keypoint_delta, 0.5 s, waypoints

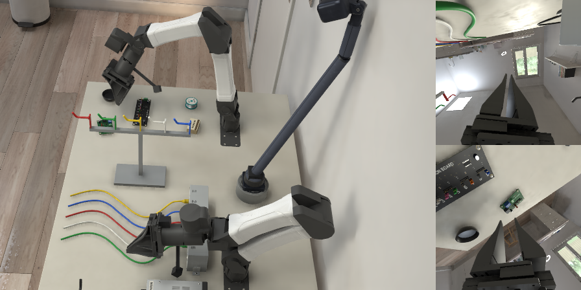R -210 1274 1442, -46 83 -32, -10 -41 -91, 25. L -107 1258 837, -99 16 2, -8 -36 -93, 8. Camera 1360, 7 71 70, 100 -10 0

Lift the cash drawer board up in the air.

R459527467481492546510526540
